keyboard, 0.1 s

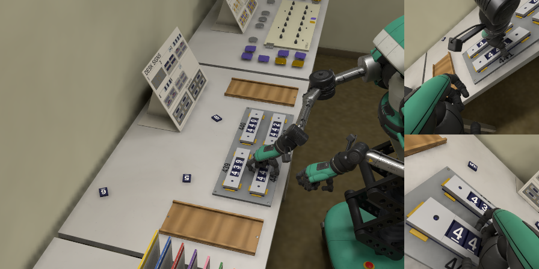R 225 1229 1331, 2 100 0, -96 2 28, 31, tips 15 15 110, 16 78 110, 6 45 63, -10 43 56, -22 42 51. L 368 1132 1154, 0 100 1, 96 0 -28, 30, tips 16 -16 107, 16 -78 108, 6 -43 74, -10 -40 66, -21 -39 60. Base. Camera 2023, 0 62 79, 100 0 0

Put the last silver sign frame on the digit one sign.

R> r1 x1 thumb 0 -3 1 index 0 3 1
